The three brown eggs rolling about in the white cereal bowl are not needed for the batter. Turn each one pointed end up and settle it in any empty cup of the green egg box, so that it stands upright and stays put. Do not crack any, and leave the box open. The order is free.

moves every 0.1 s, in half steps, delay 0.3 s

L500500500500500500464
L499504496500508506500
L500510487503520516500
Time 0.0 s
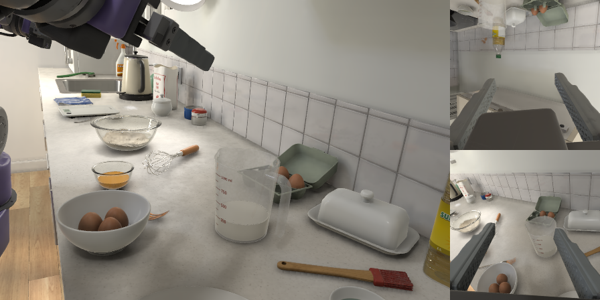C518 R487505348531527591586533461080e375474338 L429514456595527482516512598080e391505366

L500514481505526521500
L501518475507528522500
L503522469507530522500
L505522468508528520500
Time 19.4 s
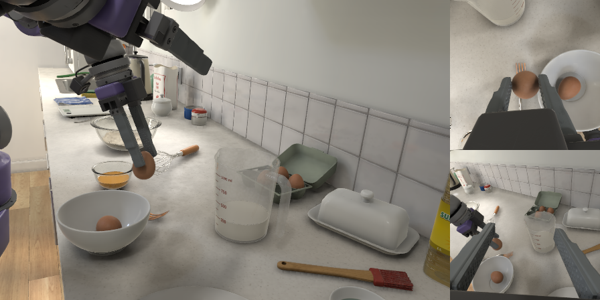C518 R485508349529534590589525462074e374474338 L469560405536593497473507404036e351475439

R460568534469486487500 L557504589499496497500
R460568534469486485500 L568506582499496497500
R458566534469486485500 L579506571498496499500
R459566532469486487500 L587504559498496499500
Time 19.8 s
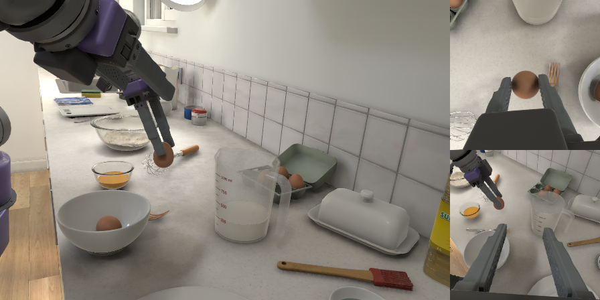C518 R477521355525551582594507468049e367473342 L476560425537593495475505403036e353474430

R461568533469486487500 L594504547499498497500
R461566533469486485500 L600506536499498497500
R459566530469484485500 L598510535499496497500
R461564531469486485500 L591514541497496497500
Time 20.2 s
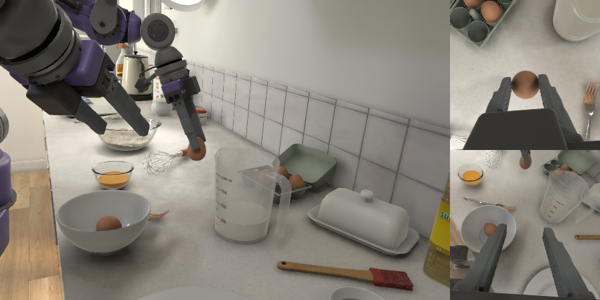C518 R468535363523566571597489479049e356472345 L493562441538592494478503402036e372472427

R461564533469486485500 L575518544497496497500
R461564533469486487500 L558520544497496497500
R465560532469486487500 L539514533
R470552530469486485500 L524508521499498497500
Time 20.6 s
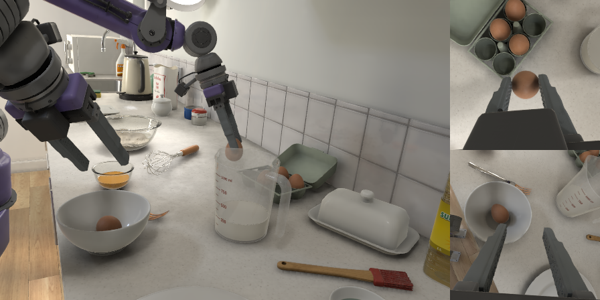C518 R460550370525578557596474493049e345473344 L514564449540591493480502402036e393475431

R475544527471486485500 L511504510499498497500
R481534523471486485500 L503502503
R488522517469486485500
R494514511471486487500
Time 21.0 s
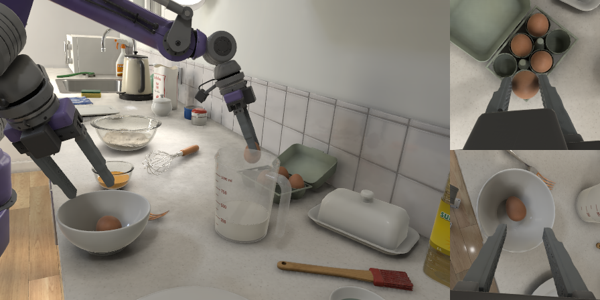C518 R453563377529587540593464511049e338475338 L523567457541591493482500402036e403478435

R499508504484492492500
hold
R498500499500500500500
hold
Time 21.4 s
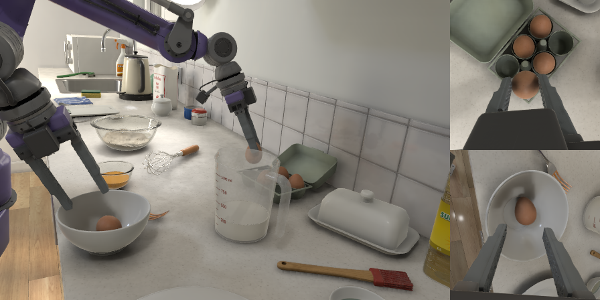C518 R450569381535591523586459529049e338475331 L524567457542590493483500402036e403479435

R502502501 L500502500
R508514503 L500516500
R511526506 L500532500
R514532507 L500540500
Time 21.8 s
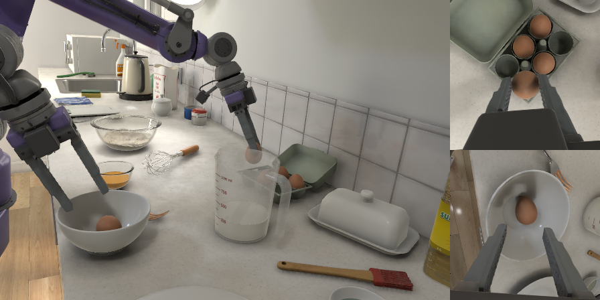C518 R449569381536591522585458531049e338475330 L524567457542590493483500402036e403479435

R516534508 L498540499
R514534507 L499536497
R512530507 L501528498
R512528507 L500522500
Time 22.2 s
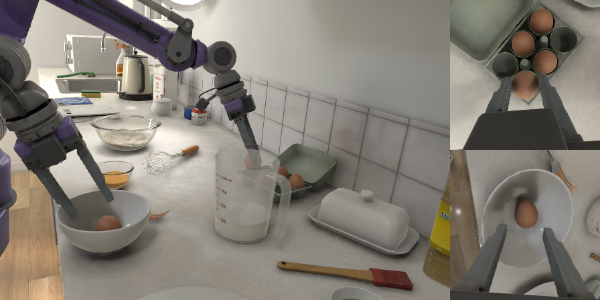C518 R452574382536591522585458531049e343474332 L524573457542590493483500402036e405479435

R510528508 L499518502
R510526508 L499512502
R509522505
R504512501
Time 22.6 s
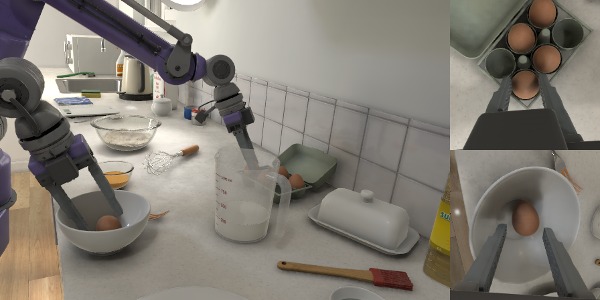C518 R455581383536591522585458531049e352473336 L524580457542590493483500402036e408481436

R500504500
hold
R500500500498500499497 L500500500500500500504
hold
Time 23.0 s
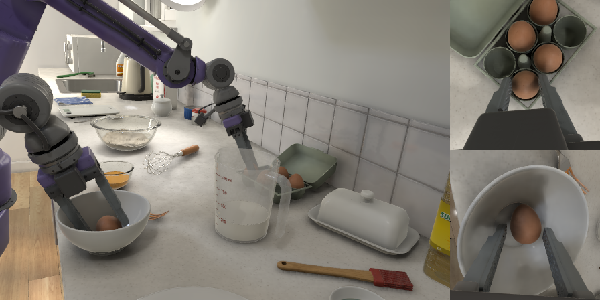C518 R456585384536591522585458531049e357472338 L524581457542590493483500402036e408481436

R502500501500500500497
hold
R500500500500500500497
hold
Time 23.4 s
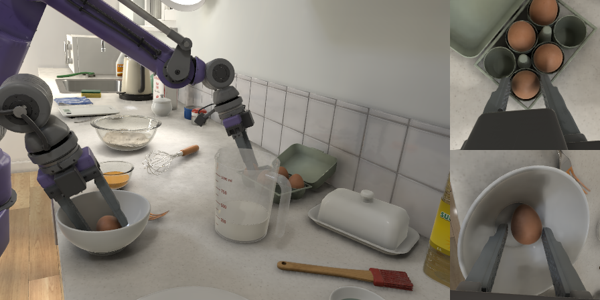C518 R456585384536591521585458531043e357472338 L524581457542590493483500402040e408481436

R500500500500500500497
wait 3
R496480499 L498484499
R494460498 L496464501
R491438497 L492448499
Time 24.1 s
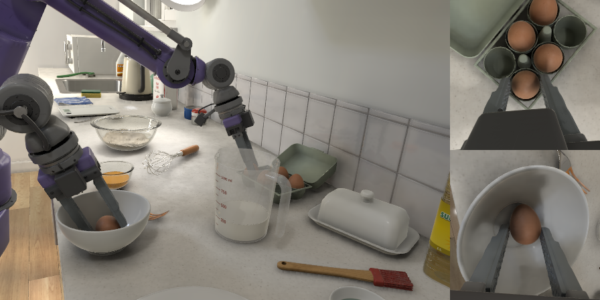C518 R456585384536591522585458531041e358472338 L524581457542590493483500402040e408481436

R492422497501500503500 L484440496501502498504
R502422511504498508500 L471444487506512496500
R513434530508496513500 L456452480510522495500
R521452548513494522500 L444458473513528494500
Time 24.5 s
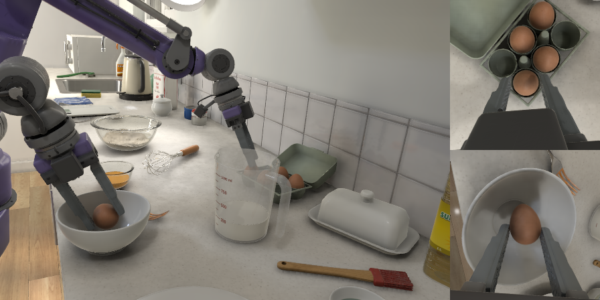C518 R455577384536591521585459531041e350473335 L523574457542590493483500402040e405479435

R528466557518494528500 L437462469513532492500
R531474560519494530500 L434462465513532492500
R531478562518492532500 L432462465513532492500
R531478562518492532500 L429462466513532492500
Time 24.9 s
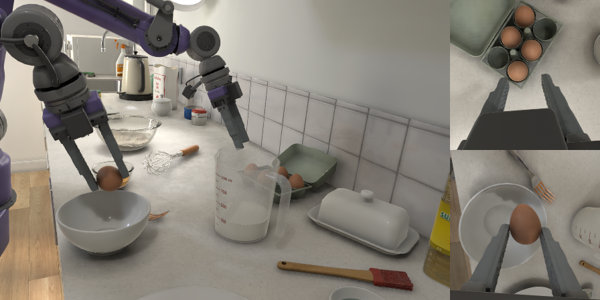C518 R457563390526593527589466531041e350473335 L514563453544589492469507405044e392475432

R531478560519492530500 L431462467513532492500
R527478554521494531500 L431464467513532492500
R523480549520494533500 L432464465513532494500
R517482540518492532500 L432462465513532494500
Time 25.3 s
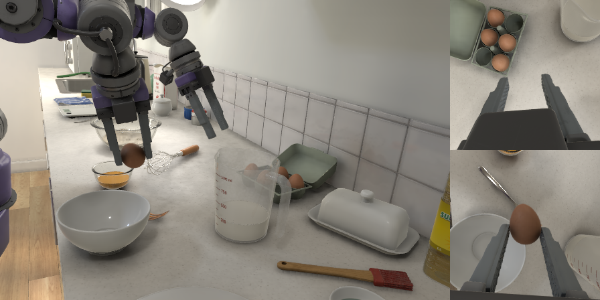C518 R464558403502591541593484533041e369473342 L499555446548587491448519417044e372472427

R514484533519492530500 L432462465513532492500
R508488526519494530500 L431462467513532492500
R502490518517494530500 L431464467513532492500
R501494509512496519500 L434466465513532492500
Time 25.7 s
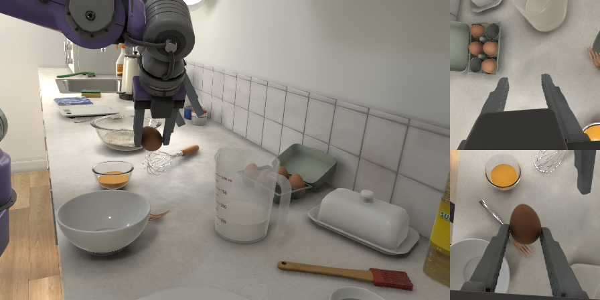C518 R469553414478582553593501537041e387478348 L484547438550586488431531434044e353475423

L440472466513532494500
L455488467513532494500
L474504472513532492500
L494514481513532492500
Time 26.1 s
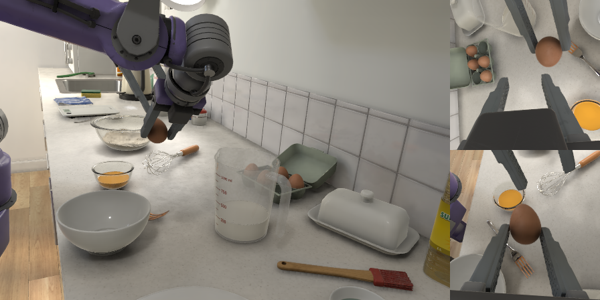C518 R470551418461569560590515542041e398483351 L469539431552584485420541456044e334481420

L506516489511528493500
L506510496506518496500
hold
L500500500
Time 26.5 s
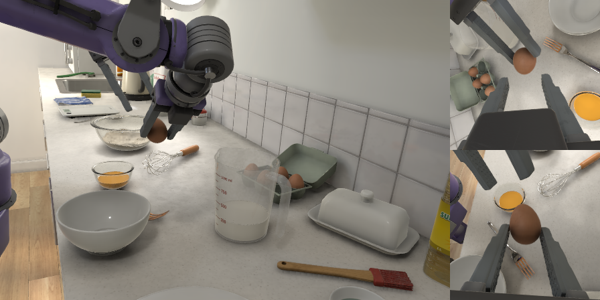C518 R470551418461569561590515542041e398483351 L462538425552583481415549481044e327485421

hold
L503502499502500501500
L511510498505500504500
L519520494506502506500
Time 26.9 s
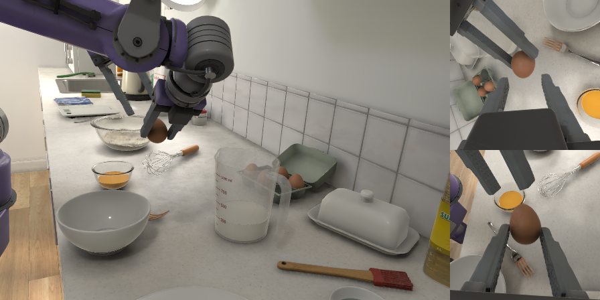C518 R470551418461569561590515542041e398483351 L463539424552583479415551490044e328485421

L522526493504502506500
L519528494
L515526493
L513522494
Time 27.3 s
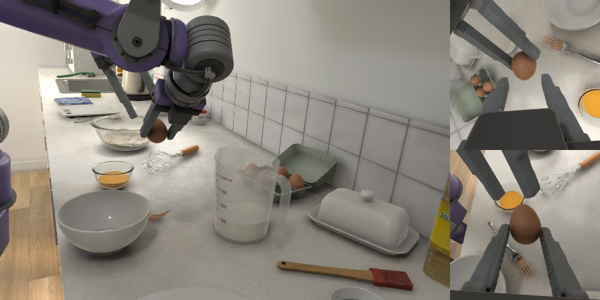C518 R470551418461569561590515542041e398483351 L465542423550584481413549492044e331483424

L508514496
hold
hold
L500500500500500500497
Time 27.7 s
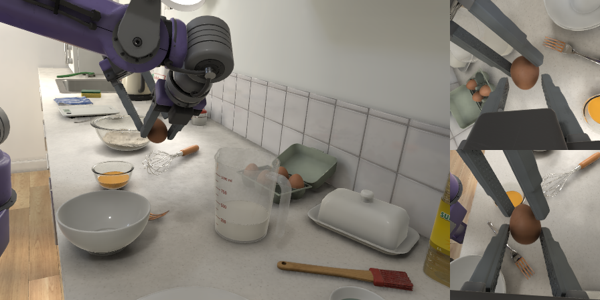C518 R470551418461569561590515542041e398483351 L469547422549585481413548492044e335480426

hold
hold
L500500500500500500497
hold
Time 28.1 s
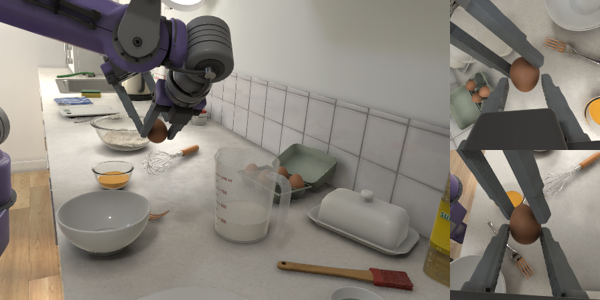C518 R470551418461569561590515542041e398483351 L469548422549585481413548492041e336480426

L498500499500500500497
hold
hold
hold
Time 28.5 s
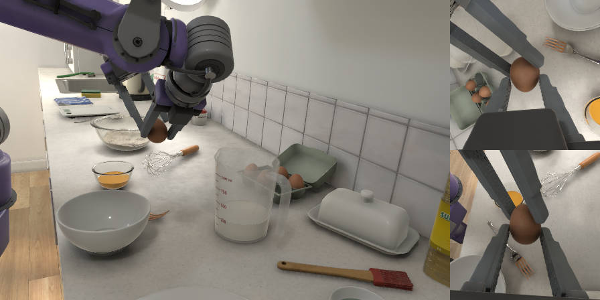C518 R470551418461569561590515542041e398483351 L469548422549585481413548492037e336480426

hold
R500500500500500500508
hold
hold
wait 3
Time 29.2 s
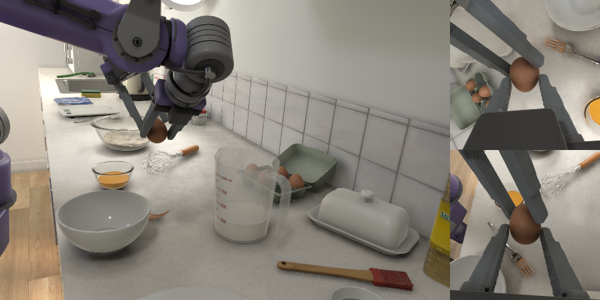C518 R470551418461569561590514542048e398483351 L469548422549585481413548492037e336480426

R504494495 L501504509502500501500
R509484486 L501514520504502501500
R513472471 L517522530509504505500
R513460452 L545524540516508508500
R507456434500500500531 L572522547522510510500
R494456423 L584520551523510513500
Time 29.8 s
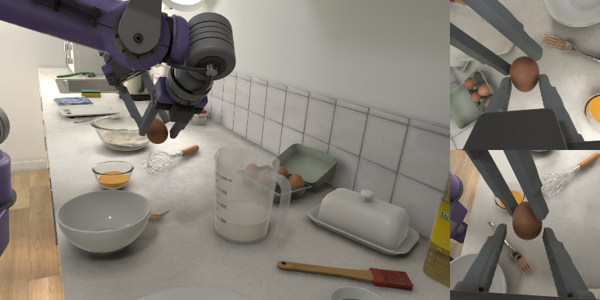C518 R471549417461569561590515542049e398483351 L469549424548586482413548493037e337480425

R487460425 L587520555524510511500
R485466435 L587520555524512511500
R488476451 L587520555524512511500
R493484466 L588520555524510511500
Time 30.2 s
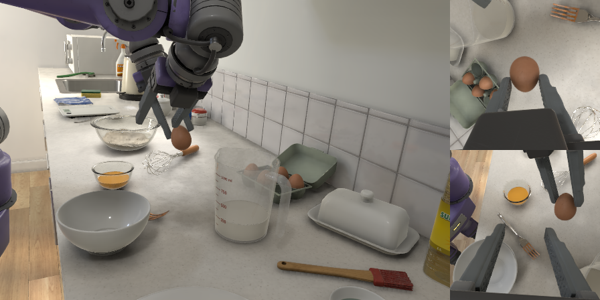C518 R472540403461569561590514542060e395481347 L483554433541591492409541506037e357473426

R497490480 L587520555524510511500
L587520555524510511500
L585520554524510511500
L585522552524512511500
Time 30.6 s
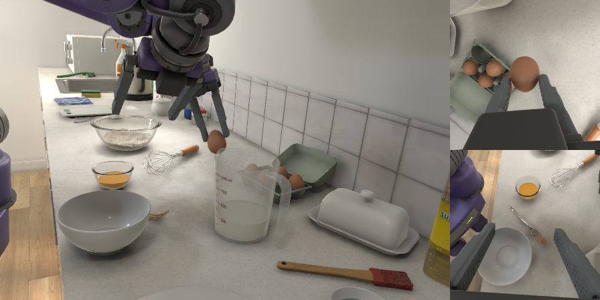C518 R470535392461569561590514542080e391479344 L502559446533594505407531520037e382473429

R500500500 L579522547524512511500
L567522543524510509500
L549516535524510509500
L534510525524512511500
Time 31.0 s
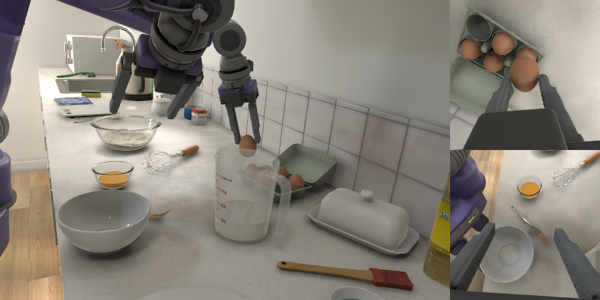C518 R469534391461569561590514542080e391479344 L521564457525595519407518533037e405479432

L519506513518510509500
L507502505509504503500
hold
hold
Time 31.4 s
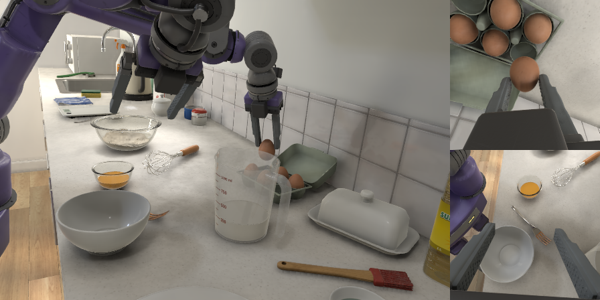C518 R469534391461569561590514542080e391479344 L532568465520592534410504542037e419487433

hold
L500516500
L501534498
L501542498
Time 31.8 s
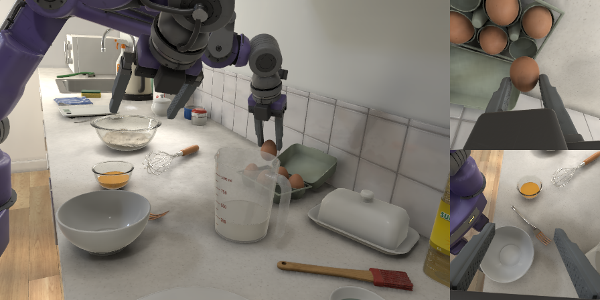C518 R469534391461569561590514542080e391479344 L533568466519591538410500544037e420488433

L500540500
L500534500
L500528500
L500522500
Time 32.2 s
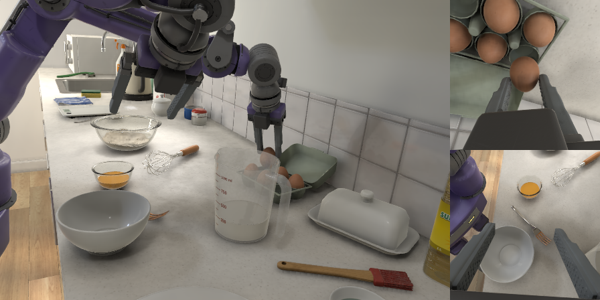C518 R469534391461569561590514542080e391479344 L533574466519591538410501544037e422489433

L500518500500500500504
L500510500
hold
hold
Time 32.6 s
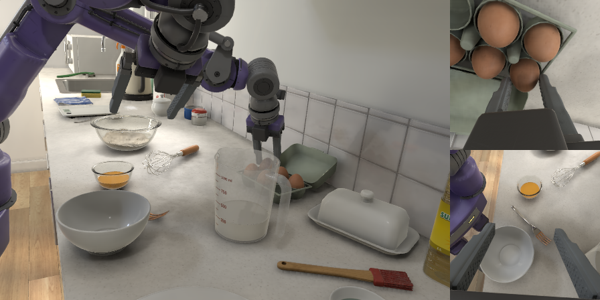C518 R469534391461569561590514542080e391479344 L533580466519591538410501544037e424490433

hold
hold
L499484497
L499468497
L498452495
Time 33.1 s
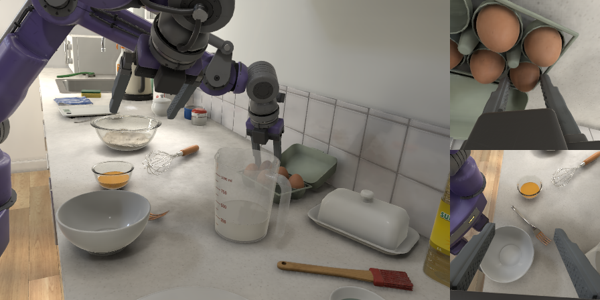C518 R469534391461569561590514542080e391479344 L533582466519591538410501544041e424491433

L495442492500500500539
L488438479
L482440466
L476440453
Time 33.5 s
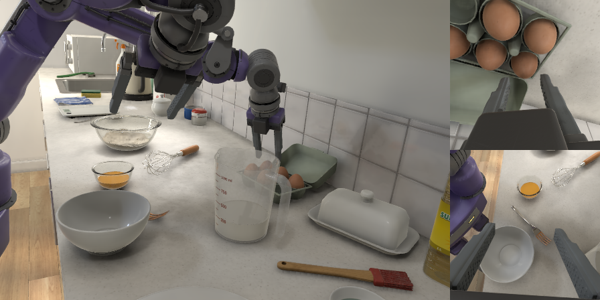C518 R469534391461569561590514542080e391479344 L533574465519591538410501544041e422489433

L472442447
L473450450
L479460458
L485472471
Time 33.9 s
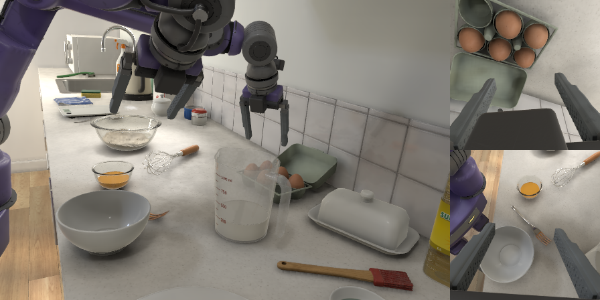C518 R469534391461569561590514542080e391479344 L529560457519591538410501544080e416485430

L492480482
L495490490
hold
hold
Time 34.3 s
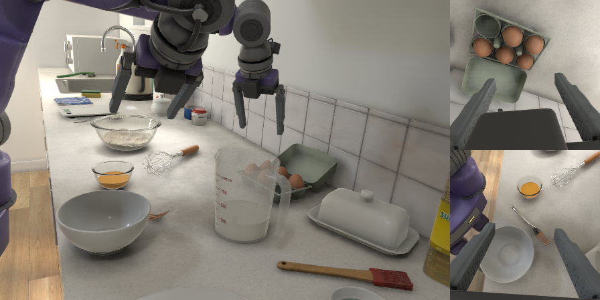C518 R469534391461569561590514542080e391479344 L524552449519591538410501544080e410481428

hold
hold
hold
hold
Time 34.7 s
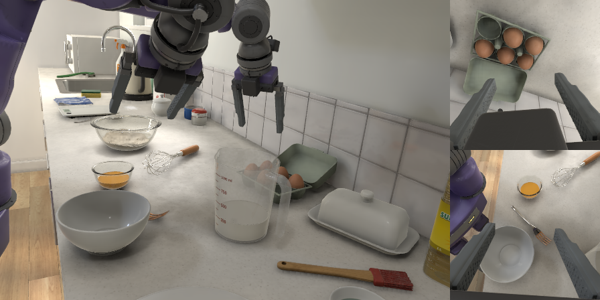C518 R469534391461569561590514542080e391479344 L524552448519591538410501544080e409481428

hold
hold
hold
hold
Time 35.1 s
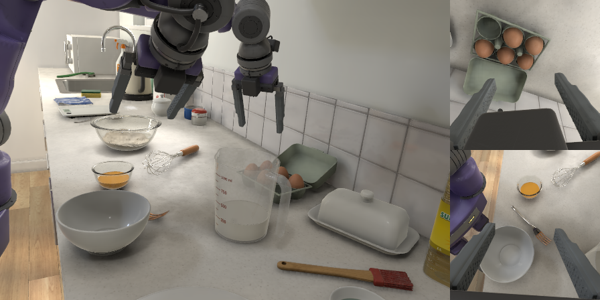C518 R469534391461569561590514542080e391479344 L524552448519591538410501544080e409481428

hold
hold
hold
hold
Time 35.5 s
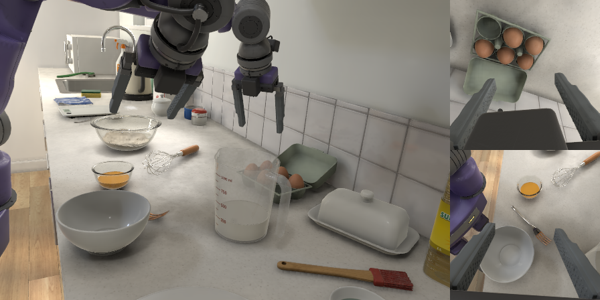C518 R469534391461569561590514542080e391479344 L524552448519591538410501544080e409481428

done
